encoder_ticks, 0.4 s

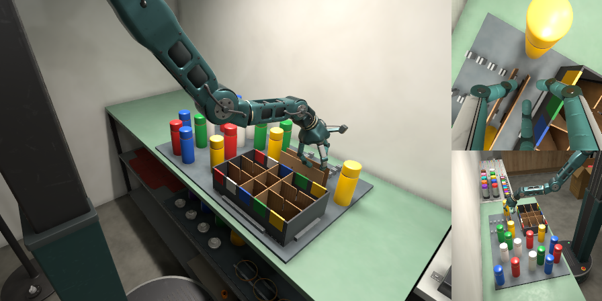R joints 11 28 56 -6 -34 167, 619 -152 132, 13 -27 -95, -99 0 -14, 39, tips 0 -28 153, 24 14 152, -24 14 153. Torso joints 814. Base. Camera -94 -522 632, 54 66 -52, 78 -63 0
2178,2364,2689,1981,1660,3947,39,0,-28,153,24,14,152,-24,14,153,814,0,0,2048

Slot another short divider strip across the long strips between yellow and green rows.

2179,2386,2596,1969,1730,3962,28,0,-22,153,20,12,152,-19,11,153,814,0,0,2048
